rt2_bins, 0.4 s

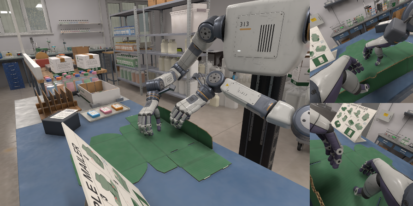R 426 -268 23, 9 33 -94, 96 21 17, 50, tips 16 15 124, 21 80 125, 4 80 125, -12 81 122, -28 83 109. L 360 -184 69, 4 -33 -94, -95 27 -13, 43, tips 16 -14 125, 21 -72 125, 4 -73 125, -12 -73 122, -28 -75 109. Base. Camera 933 279 428, -64 -68 -35, -71 70 -5

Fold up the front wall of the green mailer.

0 128 128 128 128 128 128 105 127 126 129 128 128 128 128 128 128 128 128 128 128 128 128 140 126 119 136 158 131 199 128 124 127 128 128 128 128 128 128 128 128 128 128 128 128 128 128 128
